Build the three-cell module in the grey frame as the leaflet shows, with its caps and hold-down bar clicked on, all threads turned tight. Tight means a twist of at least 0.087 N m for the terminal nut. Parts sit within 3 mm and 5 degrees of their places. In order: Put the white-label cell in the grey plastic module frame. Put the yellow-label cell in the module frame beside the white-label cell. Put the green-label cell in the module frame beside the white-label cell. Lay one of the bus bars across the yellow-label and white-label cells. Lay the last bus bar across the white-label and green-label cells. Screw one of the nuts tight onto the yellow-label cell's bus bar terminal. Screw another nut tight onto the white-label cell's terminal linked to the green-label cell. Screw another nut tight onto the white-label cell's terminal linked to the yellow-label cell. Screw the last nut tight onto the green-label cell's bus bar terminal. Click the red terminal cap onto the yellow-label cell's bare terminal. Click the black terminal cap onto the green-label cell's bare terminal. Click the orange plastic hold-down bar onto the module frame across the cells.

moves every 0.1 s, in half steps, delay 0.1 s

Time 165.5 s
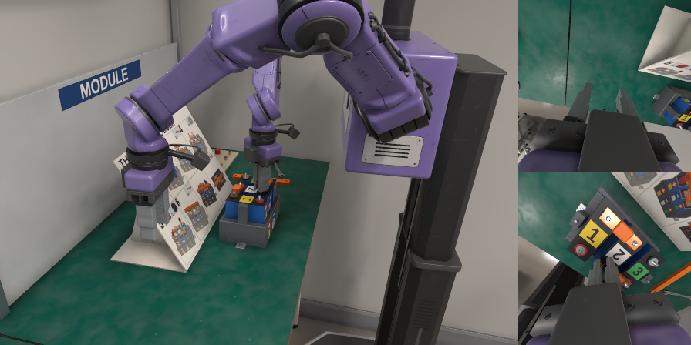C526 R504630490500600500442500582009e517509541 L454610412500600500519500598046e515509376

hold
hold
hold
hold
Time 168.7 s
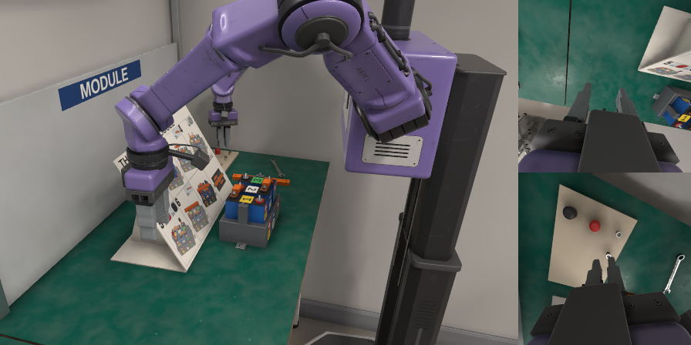C526 R472646599500600499595500530014e528528589 L454610412500600500519500598046e515509376

hold
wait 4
R501502498
hold
R501502498
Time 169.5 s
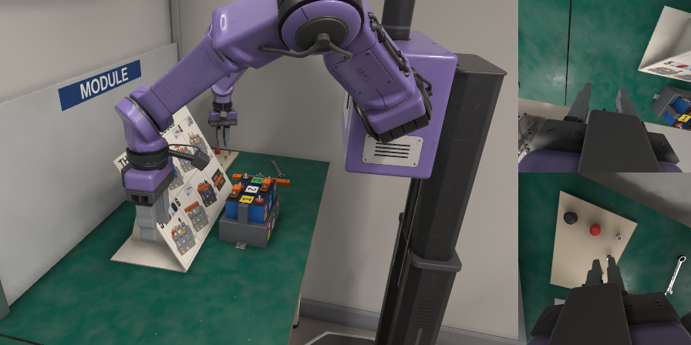C526 R472646600500600500596500529014e527529589 L454610412500600500519500598046e515509376

hold
hold
R503504495500502500509
R507508490
R515518481500504500500
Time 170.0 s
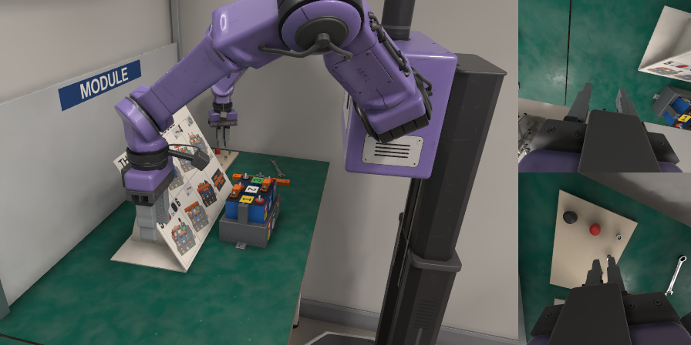C526 R472646600500600500596500529023e527529589 L454610412500600500519500598046e515509376

R518528473500504500500
R517536475500504500500
R513540484
R506536492
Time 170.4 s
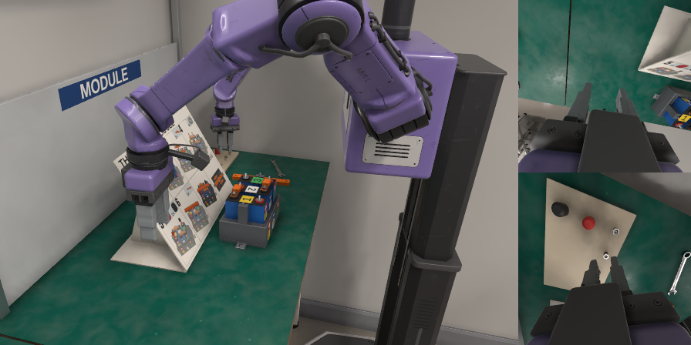C526 R475650596500600500596500527023e526529588 L454610412500600500519500598046e515509376

R504530497
hold
hold
hold
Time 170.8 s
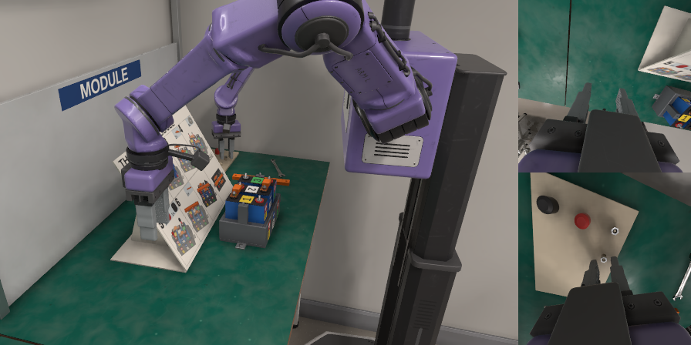C526 R475656596500600500597500526023e524532587 L454610412500600500519500598046e515509376

hold
R500500500500500500485
hold
hold
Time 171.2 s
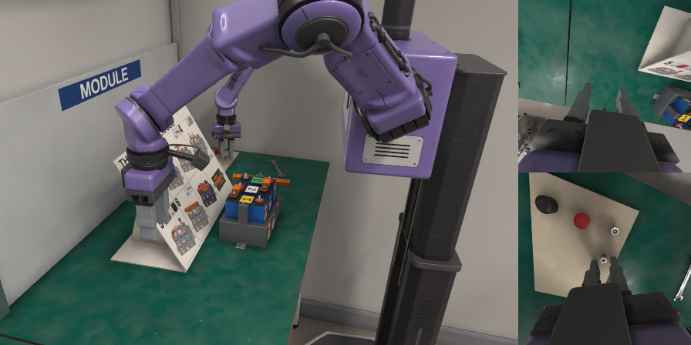C526 R475656596500600500596500526009e524533587 L454610412500600500519500598046e515509376

hold
R500494500
R500486500500500500497e506488501
R500472491500494500505e511478501
R503458477500480500500e514464498
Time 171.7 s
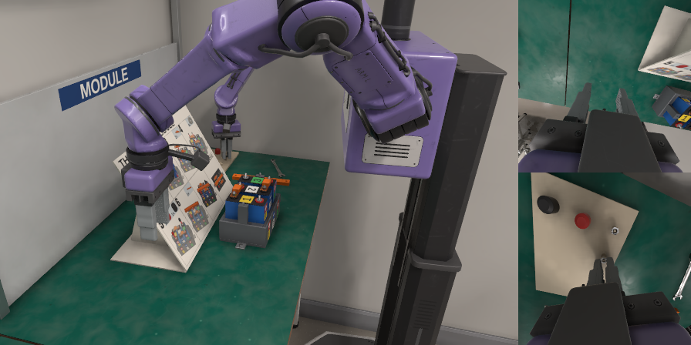C526 R475655596500600500596500526009e524532587 L454610412500600500519500598046e515509376

R507448456501460498500e518454496
R509442435501438498500
R512444416500418500500
R513446401500406500500
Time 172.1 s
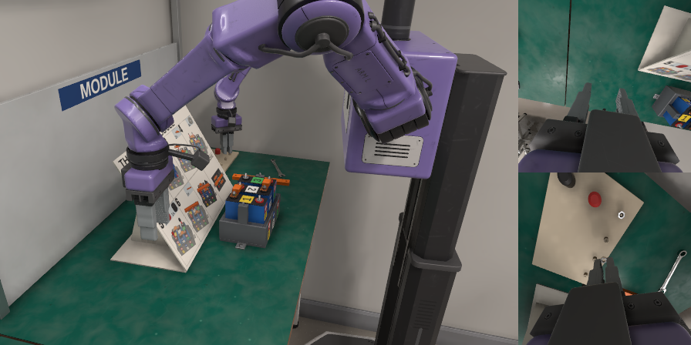C526 R476646588500600500588500548009e527525587 L454610412500600500519500598046e515509376

R515450393500398500500e515458488
R516454391500396500500
R516456391500396500500
R514460390500396500500
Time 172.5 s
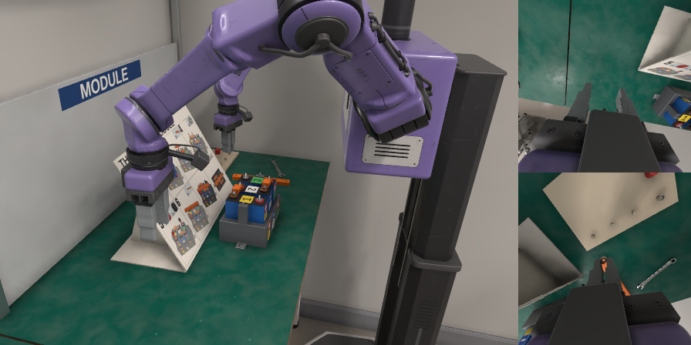C526 R479638571500600500548500588009e529518584 L454610412500600500519500598046e515509376

R514462390501396498500e500484487
R514464390501394498500
R516468391499394497500
R516470391498396499500
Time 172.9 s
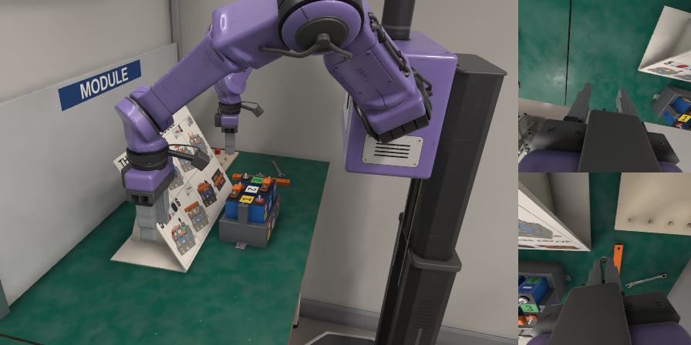C526 R481632554500600501491499600009e529514582 L454610412500600500519500598046e515509376

R516472391498396499500e485502485
R514472390500396500500e482504484
R516474391500396500500
R514474390500396500500
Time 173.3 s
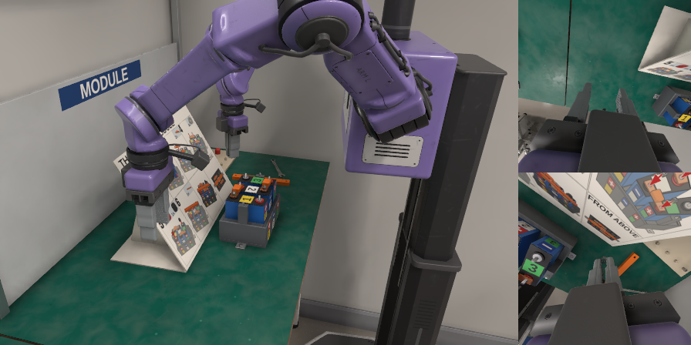C526 R484627536500600501437500578009e527514579 L454610412500600500519500598046e515509376

R516478391498396499500
R514480390498394499500e466518466
R516486391498396499500e464524465
R515490393498398499500e461526462
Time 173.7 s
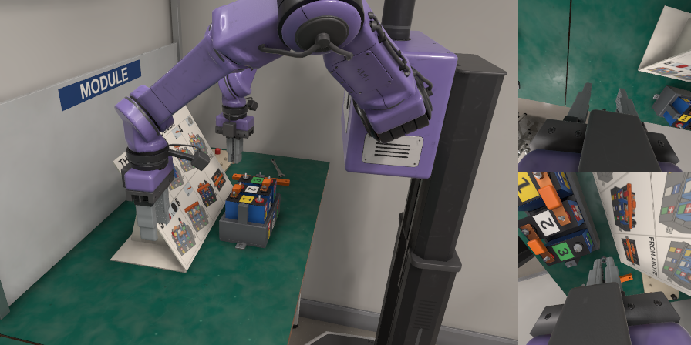C526 R486624518500600501405500530009e522515573 L454610412500600500519500598046e515509376

R515496402498408499500e462528460
R512504416499420502500e465528459
R509512435499438502500
R507518456499458502500
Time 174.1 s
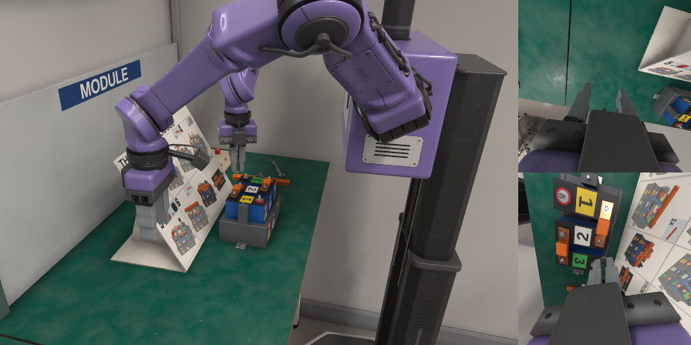C526 R489623503500600500402500479009e516520567 L454610412500600500519500598046e515509376

R504516475498476499500
R502512488498488499500
hold
hold
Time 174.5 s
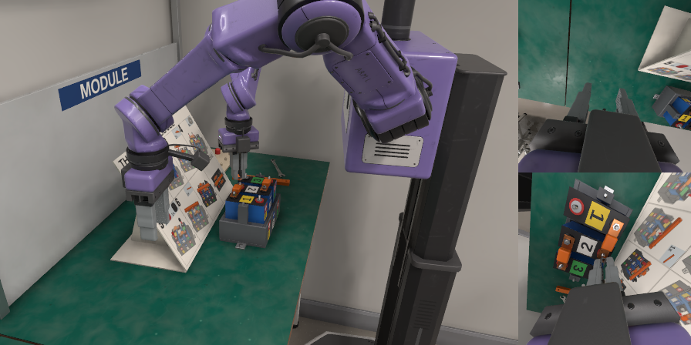C526 R489626498500600500406500465009e513523563 L454610412500600500519500598046e515509376

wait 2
R502500501
R503502504502500501500
R503504504
R503508504
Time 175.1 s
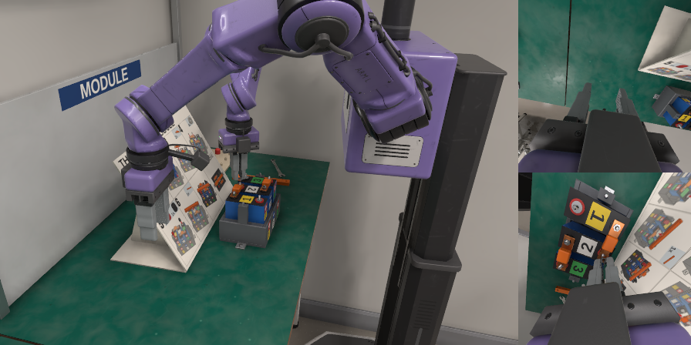C526 R489626499500600500406500465009e513523563 L454610412500600500519500598046e515509376

R502510501
R502512501
R500512500
R500514500
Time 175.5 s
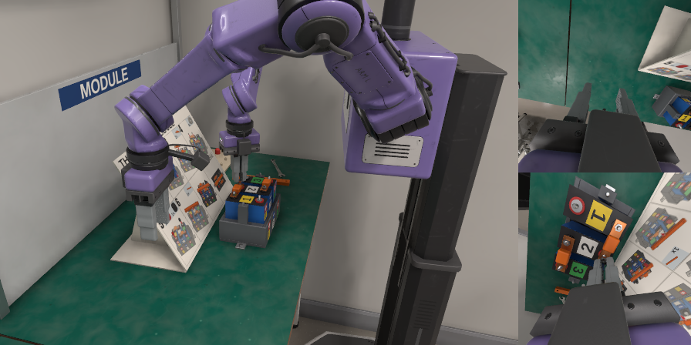C526 R490628499500600501406500465009e513523563 L454610412500600500519500598046e515509376

R500512500
hold
hold
hold
R504502502500534500500
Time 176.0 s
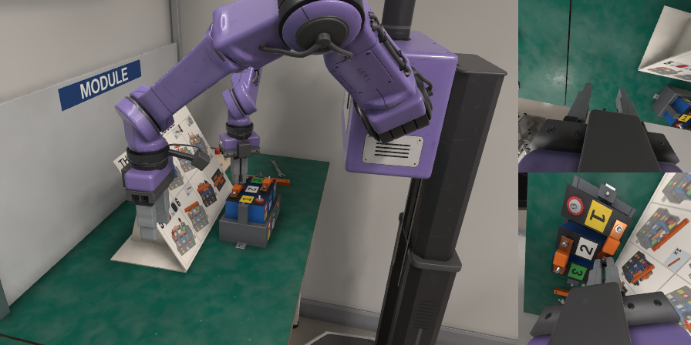C526 R490629499500600500406500465009e512524562 L455610412500600500519500598046e515509376

R506502501500568500500e504480484
R509502500500606500500
R512502499500630500500
R513502498500644500500e512450447
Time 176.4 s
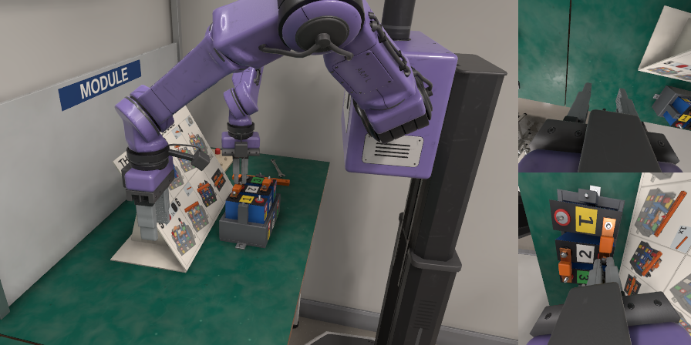C526 R491629499500600500400500502009e513521560 L455610412500600500519500598046e515509376

R512502495500648500500e514450439
R511502492500650500500e516452434
R507502490500642500500e518456431
R504502493500604500500e514470447
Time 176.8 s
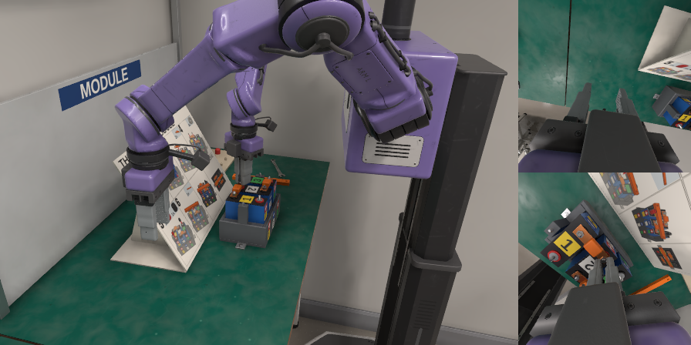C526 R493629498500600500433500575009e515513551 L455610412500600500519500598046e515509376

R502502496500560500500e507484470
hold
hold
hold
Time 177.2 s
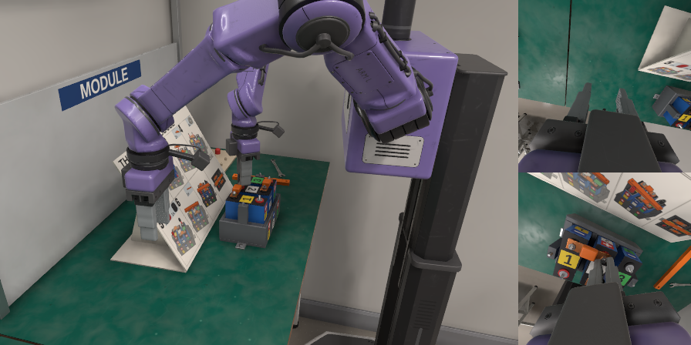C526 R493629497500600500464500593009e517509544 L455610412500600500519500598046e515509376

hold
R498502504500472500510
R497502505500442500504
R495502506500402500500e486532549
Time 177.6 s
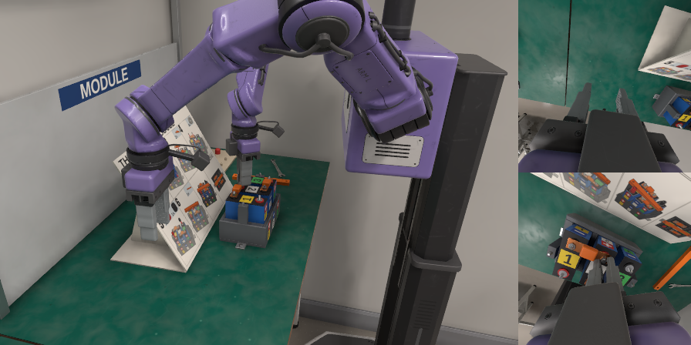C526 R493629498500600500459500591019e517509545 L455610412500600500519500598046e515509376

R492500507500376500500e484542561
R489498508500360500500e484550566
R487498507500354500500e485554564
R487498504500350500500e487556559
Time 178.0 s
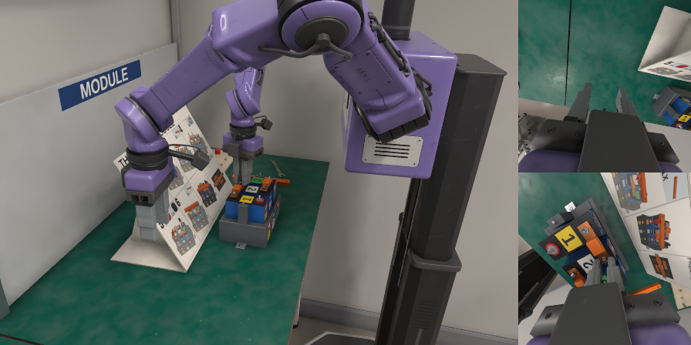C526 R492629498500600500411500545013e514515553 L454610412500600500519500598046e515509376

R486500502500350500500e487558550
R487500500500350500500e489554542
R488500496500358500500e491550534
R492500498500396500500e494538524
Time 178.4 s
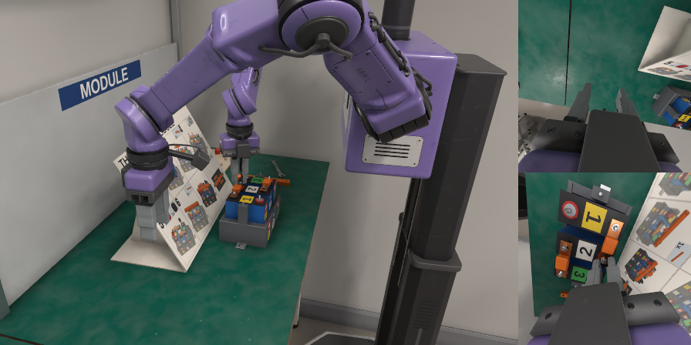C526 R490629499500600500407500464013e512524562 L454610412500600500519500598046e515509376

R496500498
hold
hold
hold
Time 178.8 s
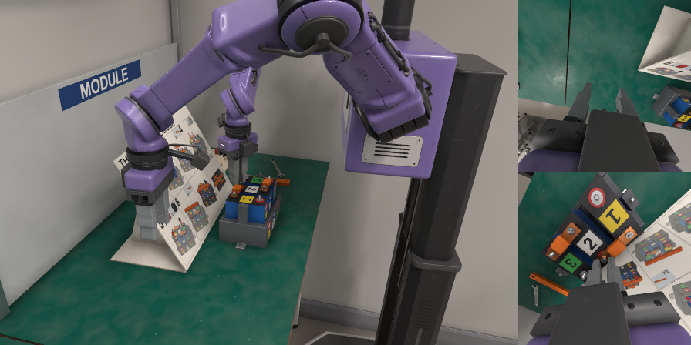C526 R489629499500600500425500434013e511529565 L454610412500600500519500598046e515509376

hold
R503500499500526500494
R506500501500556500500
R508500502500594500500e506466480
R512500504499622502500e508458472
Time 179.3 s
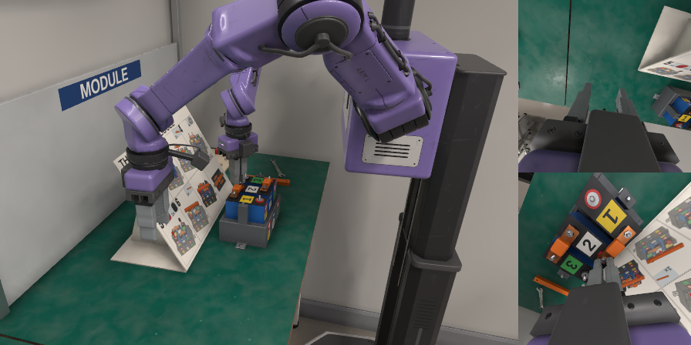C526 R489629499500600500418500443009e512527564 L454610412500600500519500598046e515509376

R512500502500640500500e510452464
R513500500500646500500e511448454
R513500496500650500500e513448446
R512500495500650500500e515448438
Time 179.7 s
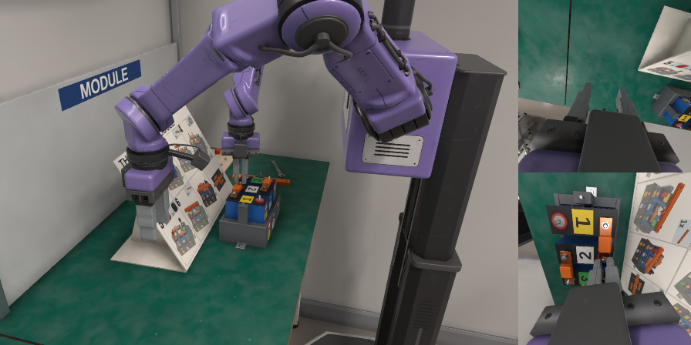C526 R491629499500600500401500511009e513520559 L454610412500600500519500598046e515509376

R511500492500650500500e517450432
R507500490500642500500e518454431
R504500493500604500500e513468448
Re509482471
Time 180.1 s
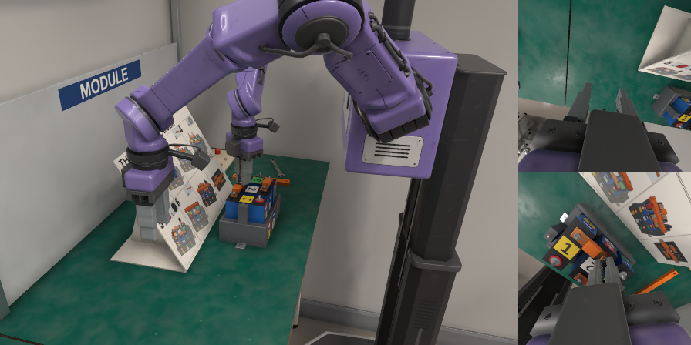C526 R493629498500600501441500581009e516511548 L455610412500600500519500598046e515509376

R500500500499524502500
hold
hold
hold
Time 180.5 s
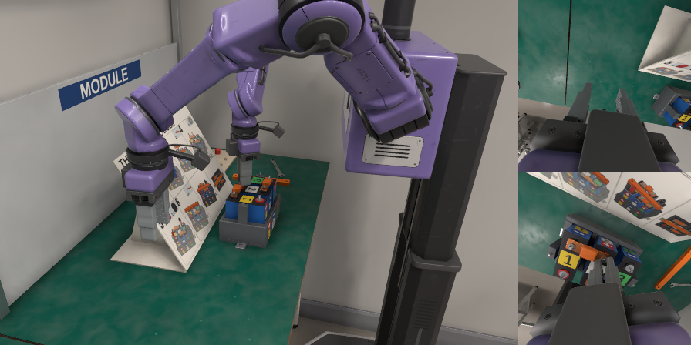C526 R493629497500600500464500593009e517509544 L455610412500600500519500598046e515509376

hold
R498500504500472500504
R495500504500442500500e490520533
R495500506501404498500
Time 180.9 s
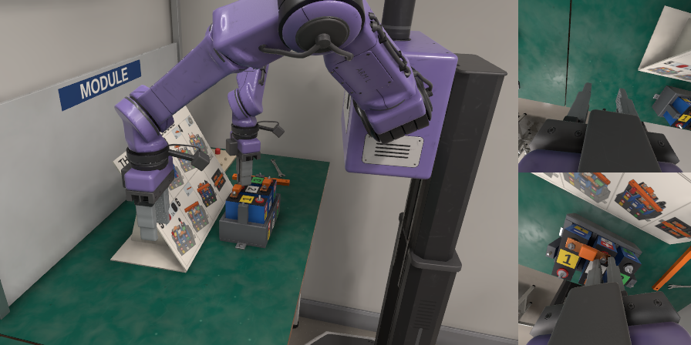C526 R493629498499600500458500591013e517509545 L455610412500600500519500598046e515509376

R492500507501378498500e481546562
R492500507500362500500e483552568
R490500506500354500500e485556564
R488500505500352500500e486556556
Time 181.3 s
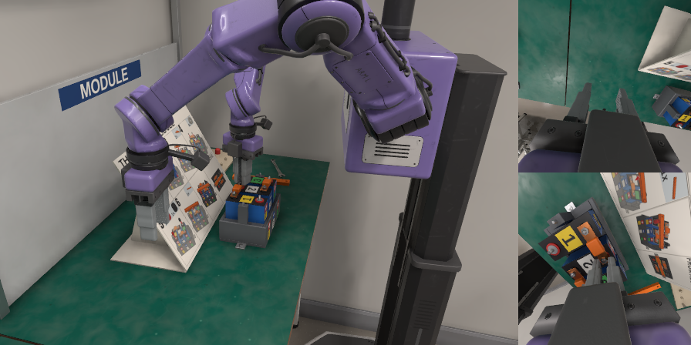C526 R492629498500600500411500545013e514515554 L454610412500600500519500598046e515509376

R486500502500350500500e488556548
R488500498500350500500e490554540
R488500496500358500500e492550532
R492500498500396500500e495536522
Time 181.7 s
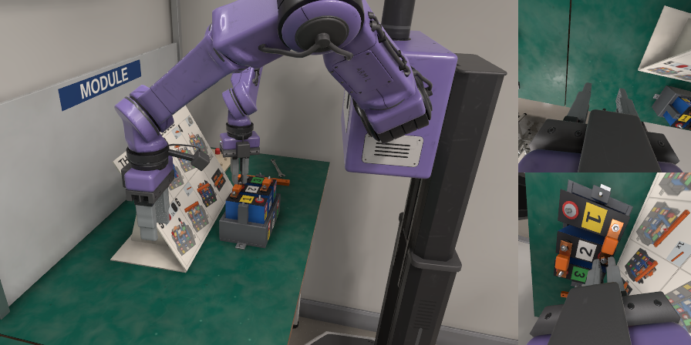C526 R490629499500600500407500464013e512524562 L454610412500600500519500598046e515509376

hold
R498500499
hold
R501500498500498500500
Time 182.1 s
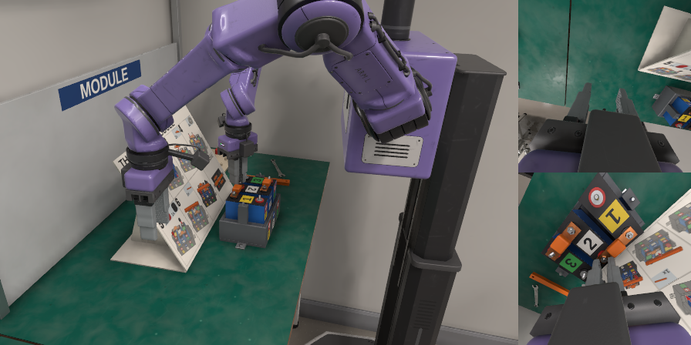C526 R489629499500600500425500434013e512529565 L454610412500600500519500598046e515509376

hold
hold
R503500499500526500494
R506500501500556500500
R508500502500594500500e504468479
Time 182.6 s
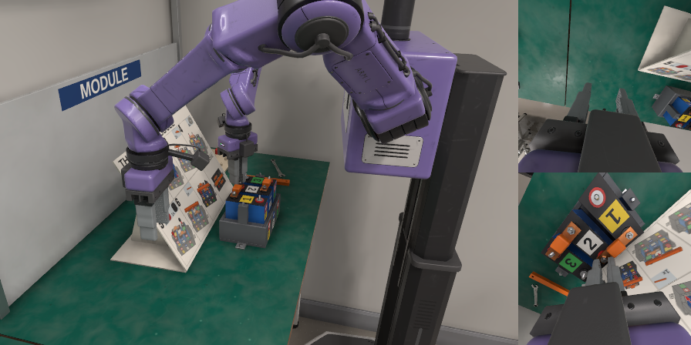C526 R489629499500600500423500436011e512528565 L454610412500600500519500598046e515510376

R510500503499622502500e507460474
R512500502499640502500e510454464
R513500500500648500500e511448454
R513500498500650500500e512448447
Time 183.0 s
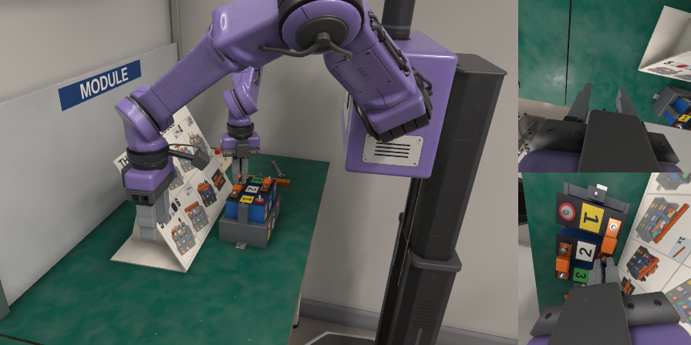C526 R490629499499600500401499490009e513522561 L455610412500600500519500598046e515509376

R513500493500650500500e514448439
R509500491500650500500e516450434
R507500490500642500500e517454432
R504500493500604500500
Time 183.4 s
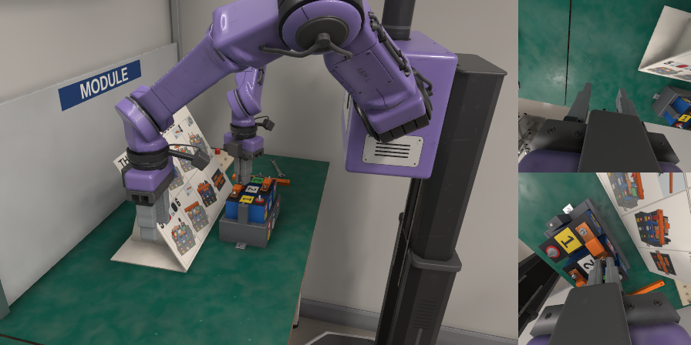C526 R493629498500600501426499567009e515514552 L455610412500600500519500598046e515509376

R500500496500560500500
hold
hold
hold
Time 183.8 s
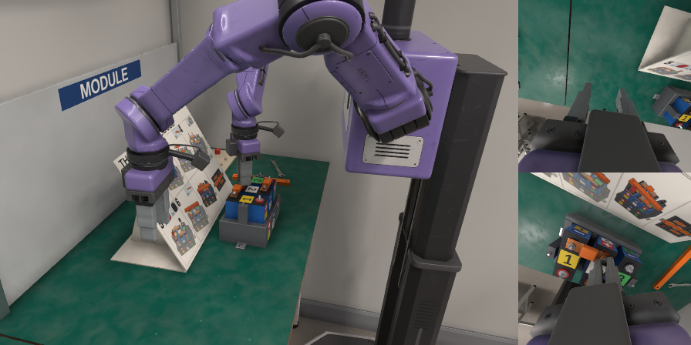C526 R493629497500600501463499593009e516510545 L455610412500600500519500598046e515509376

R497500501499498502500
hold
hold
hold
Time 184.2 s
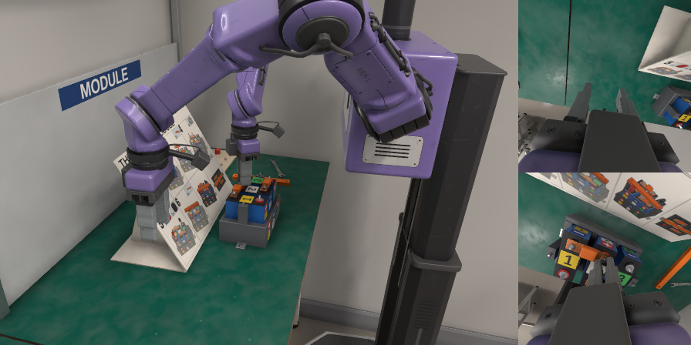C526 R493629497500600500464500593009e517510545 L455610412500600500519500598046e515509376

R496500503500472500504
R495500504500442500500
R495500506500404500500e486532549
R494500508500378500500e484544561
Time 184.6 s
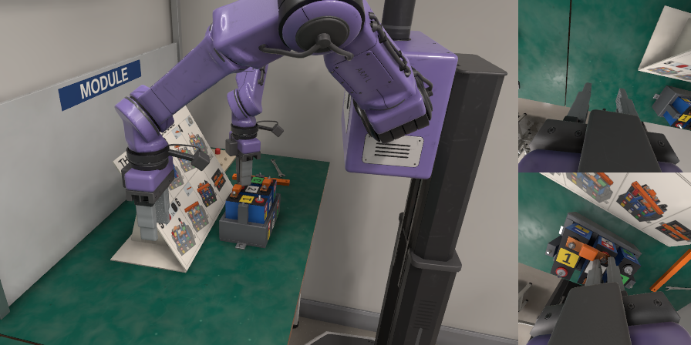C526 R493629498500600500453500588013e516511547 L455610412500600500519500598046e515509376

R492500507500360500500e484552566
R489500508500354500500e485554562
R488500505500352500500e487556554
R486500502500350500500e488556548
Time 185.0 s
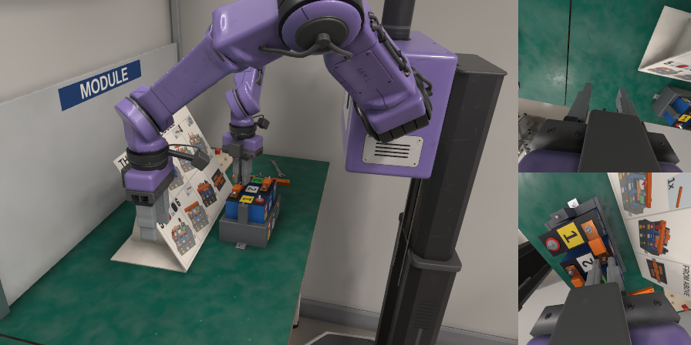C526 R492629499500600500407500536013e513518557 L455610412500600500519500598046e515509376

R488500498500350500500e490554540
R488500496502358501500e492550532
R493500496502396501500
hold
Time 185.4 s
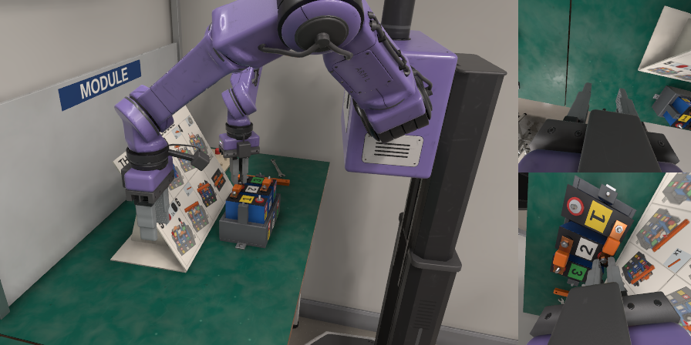C526 R490629499500600500411500455013e512527564 L454610412500600500519500598046e515509376

R498500499500476500500
hold
R501500498
hold
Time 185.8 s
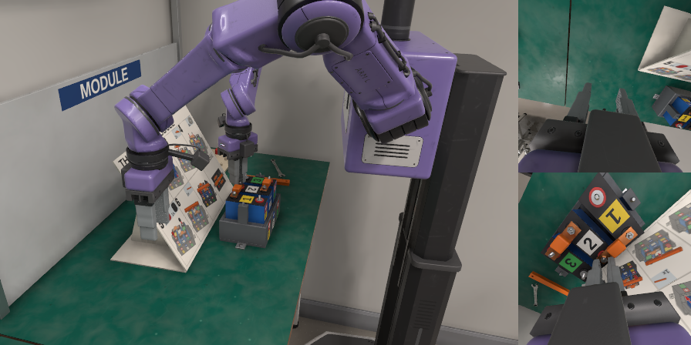C526 R489629499500600501425500434013e511529565 L454610412500600500519500598046e515510376

hold
R503500499500528500494
R506500501500558500500
R508500502500594500500e505468482
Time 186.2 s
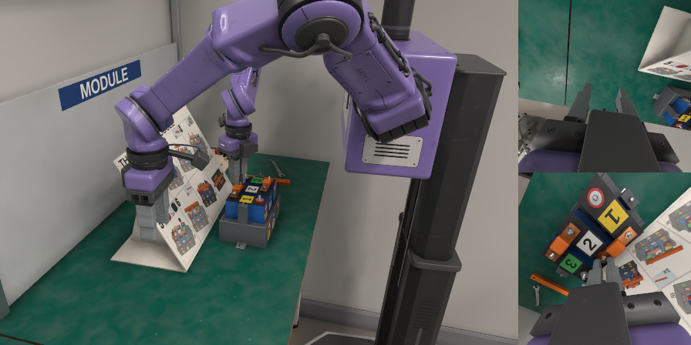C526 R489629499500600501421500439010e511529565 L454610412500600500519500598046e515510376

R510500503500622500500e507460474
R512500502499638502500e509454466
R513500500499646502500e511448458
R513500498499650502500e513446450
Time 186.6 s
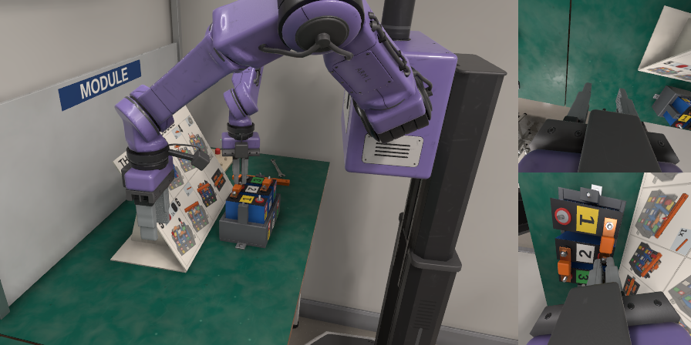C526 R491629499500600501400500500009e512523561 L455610412500600500519500598046e515509376

R512500495498650499500e513448441
R509500491498650499500e516448434
R507500490498644499500e517454432
R504500493500604500500e513468448
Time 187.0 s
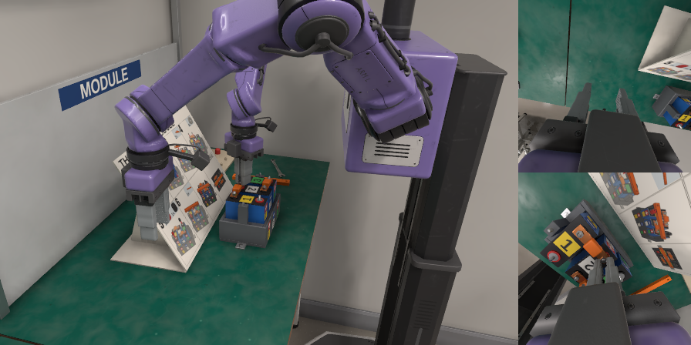C526 R493630498500600500433500574009e515514552 L455610412500600500519500598046e515509376

R502500496500560500500e508482472
hold
hold
hold
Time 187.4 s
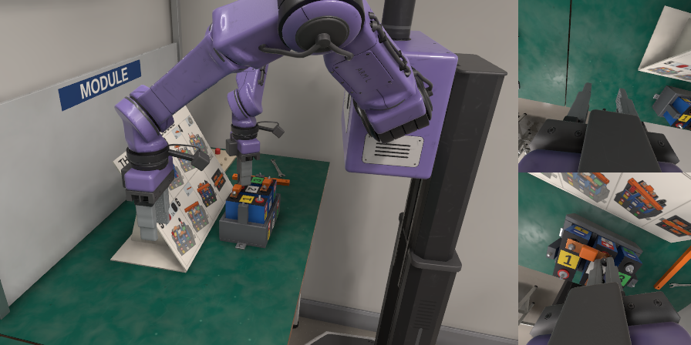C526 R493630497500600500464500593009e516510546 L455610412500600500519500598046e515509376

hold
R499500502500472500504
R497500505500442500500
R495500506500404500500e487532550
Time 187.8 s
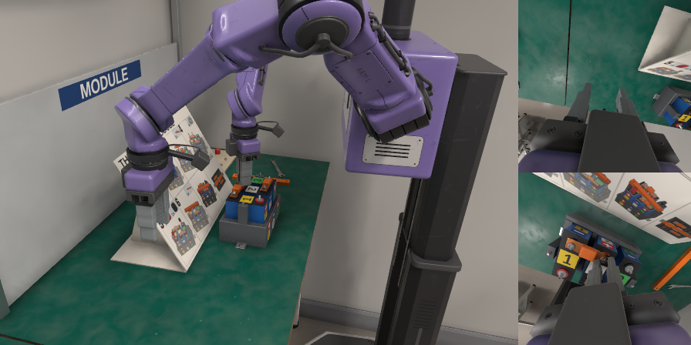C526 R493630498500600500458500591013e516510546 L455610412500600500519500598046e515509376

R494500508500378500500e485544560
R490500506500362500500e485552564
R487500507500354500500e486554561
R487500504500352500500e487556554
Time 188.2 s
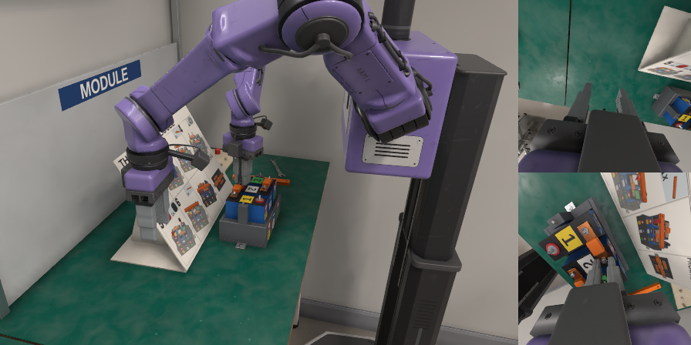C526 R492630499500600500411500545013e514516555 L454610412500600500519500598046e515509376

R487500502500350500500e489554546
R488500498500350500500e490554540
R488500496502356501500e492550532
R491500495500396500500
